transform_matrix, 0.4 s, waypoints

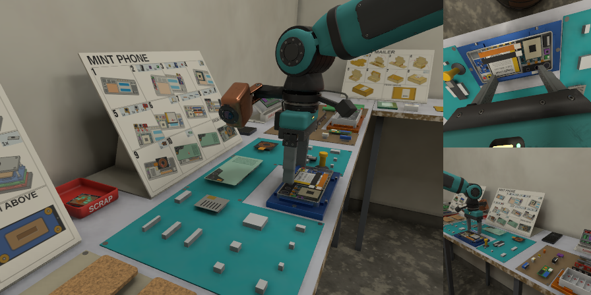R 537 -153 44, 0 1 -100, 0 100 1, 85. Camera 406 419 275, 44 -84 -31, -89 -46 0
matrix: -1.000 0.003 0.000 0.537 0.003 1.000 0.008 -0.153 0.000 0.008 -1.000 0.044; gripper: 0.085

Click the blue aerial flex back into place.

matrix: -1.000 0.008 0.002 0.515 0.008 1.000 0.001 -0.175 -0.002 0.001 -1.000 0.036; gripper: 0.080
